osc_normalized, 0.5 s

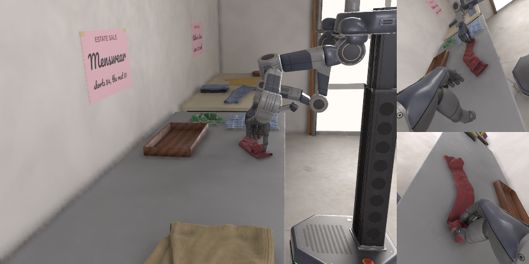R 432 -150 787, -1 0 -100, 40 92 0, 3, tips 17 40 123, 21 58 125, 4 57 124, -12 54 122, -27 56 110. L 413 325 892, 4 -13 -99, -29 95 -14, 76, tips 15 -1 124, 21 -93 126, 4 -92 125, -13 -92 122, -27 -91 109. Base. Camera 422 1674 1357, 17 -94 -30, -99 -16 -5

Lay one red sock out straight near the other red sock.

[0.095, -0.042, -0.001, 0.001, -0.013, 0.120, 1.00, 0.000, 0.000, 0.000, 0.000, 0.000, 0.000, 0.000, 0.000, 0.000, 0.000, 0.000, 0.000, 0.000, 0.000, 0.000, 0.000, 0.000, 0.000, 0.000, 0.000, 0.000, -0.58, 0.000, 0.000, 0.000, 0.000, 0.000, 0.000, 0.000, 0.000, 0.000, 0.000, 0.000, 0.000, 0.000, 0.000, 0.000, 0.000, 0.000, 0.000]
